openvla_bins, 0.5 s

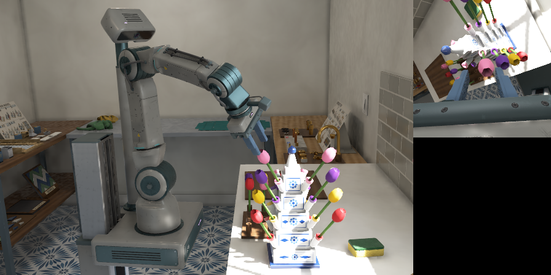R 146 19 1201, 45 73 51, -44 68 -58, 44. Base. Camera 1608, -4 -97 -23

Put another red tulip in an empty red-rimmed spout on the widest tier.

110 125 201 100 77 115 102 128 128 128
